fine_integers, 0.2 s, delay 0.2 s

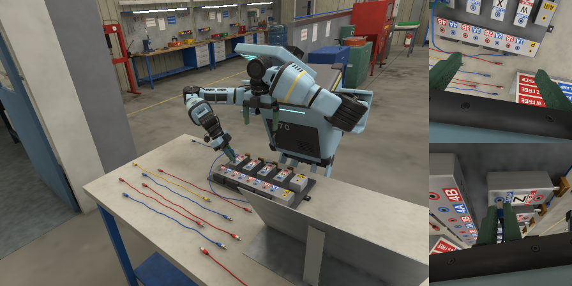R 381 -163 81, -13 52 -85, -97 -25 -1, 11. L 431 23 308, 0 0 -100, 0 100 0, 110. Base. Camera 1187 481 686, -65 -61 -45, -64 76 -10
38148,-16276,8096,-21601,16646,6164,1057,43136,2323,30781,2,31378,-22,11000,0,0,0

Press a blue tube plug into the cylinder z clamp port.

38093,-16198,6243,-21628,16667,6145,0,43183,2340,30741,1,31382,-20,11000,-1,5,2
